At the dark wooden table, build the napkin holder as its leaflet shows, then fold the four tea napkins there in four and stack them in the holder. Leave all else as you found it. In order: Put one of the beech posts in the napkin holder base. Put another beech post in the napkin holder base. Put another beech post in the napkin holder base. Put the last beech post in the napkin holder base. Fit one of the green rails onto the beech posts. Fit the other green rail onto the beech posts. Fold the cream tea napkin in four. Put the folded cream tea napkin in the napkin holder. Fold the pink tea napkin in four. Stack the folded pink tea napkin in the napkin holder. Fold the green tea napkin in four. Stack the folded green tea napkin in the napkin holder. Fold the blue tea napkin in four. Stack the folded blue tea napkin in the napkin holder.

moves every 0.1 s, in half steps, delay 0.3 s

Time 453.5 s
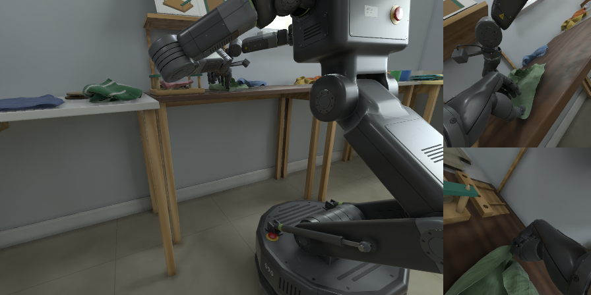C519 R490506559479597515421475556000t517541625i523553626m504546625r487547622l473549610e595455518 L512511520506584554492555417025t515473624i521433625m504433625r487433622l473431609e471487403

Lt498507502
hold
L501502498
hold
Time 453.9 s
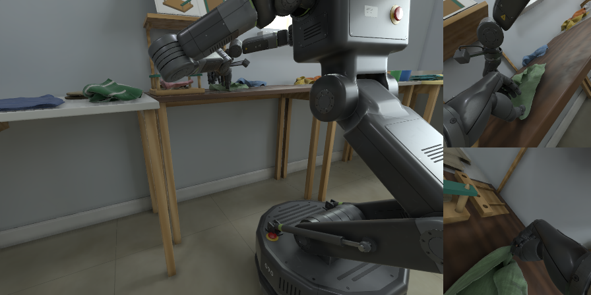C519 R490506559479596515421474556000t517541625i523553626m504546625r487547622l473549610e595456519 L512511520506584554492555417025t515473624i521433625m504433625r487433622l473431609e471487403

hold
L501502498
R501498498 Lt498507500
R498500499500502500500
R494502499500504500500 Lt498508500
R491506500500508500500
R487508500500508500500
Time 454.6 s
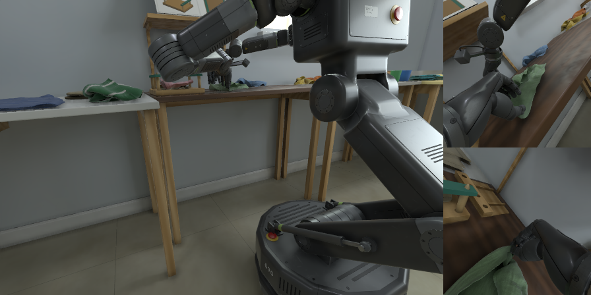C519 R490506559479596515421474556000t517541625i523553626m504546625r487547622l473549610e595456519 L512511519506584554492555417025t515473625i521433625m504433625r487433622l473431609e471487403

R484510500500510500500 Lt499507501
R484508500500508500500
R489506499500508500500 Lt500502500r500502500l500502500
R494504499 Lr500500499l500499500
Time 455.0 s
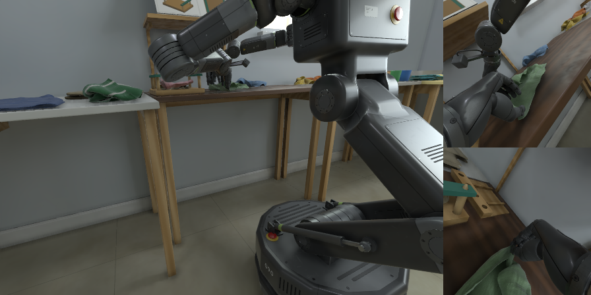C519 R488507559479597516424474559000t517541625i523553626m504546625r487547622l473549610e592457516 L512511519506584554492555417026t515474624i521433625m504433625r487433622l473431609e471487403

Lr500499500l500499500
hold
Lt501503501
hold
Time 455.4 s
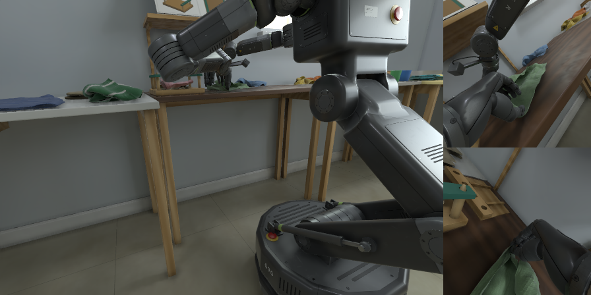C519 R485509559481597516426475563000t517541625i523553626m504546625r487547622l473549610e587458510 L512511519506584554492555417025t514473624i521433625m504433625r487434622l473432609e471487403

hold
Ri497483493 Lt501504501
Rt500513494i498491496m500502498r500507501l499505500
Rt498494499i498510501m499513501r499518502l496516501 Lt502504501
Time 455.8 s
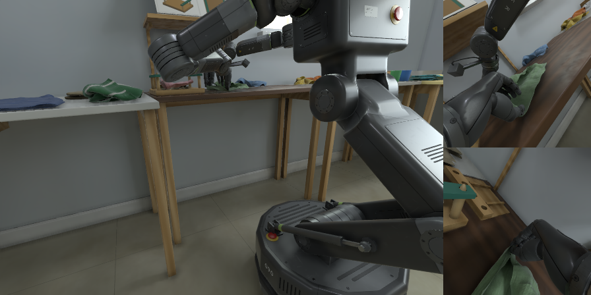C519 R485510559480597517426474563000t517541625i523553626m504546625r487547622l473549610e586458510 L512511519506584554492554417024t514472624i521433625m504433625r487433622l472431609e471487403

Rt498481499i498515499m500522500r499526501l499525500
Rt499478500i499520499m500519500r501517499l501519499 Lt502505501
Rt499485501i499514499m500515500r501510498l502510499
Ri499507499m500507500l501504499
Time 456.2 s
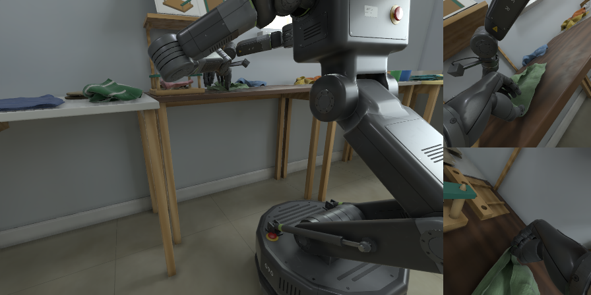C519 R485510559480597517426474563002t516539624i522557627m504554625r487559623l470559610e586458510 L512511519506584554492555417024t514472624i521433625m504433625r487433622l472431609e471487403

Rt500499500 Lt502505501
Lt502505502
hold
Ri500499501 Lt502506501
